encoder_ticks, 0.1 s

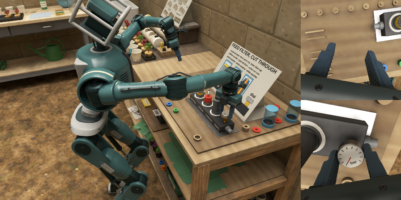R joints 100 11 -112 52 -71 81 -7, 603 -113 104, 0 -1 -100, 69 -72 1, 41. L joints 118 69 -95 126 -87 90 57, 406 272 235, 34 0 -94, 0 -100 0, 51. Torso joints 334. Base. Camera 306 -1074 834, -5 83 -55, 100 3 -4
3182,2178,777,2634,1245,2975,1970,41,3385,2833,965,3482,1061,3074,2696,51,334,0,0,2048

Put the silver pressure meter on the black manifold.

3177,2178,776,2635,1242,2969,1971,34,3385,2833,965,3482,1061,3074,2696,51,334,0,0,2048
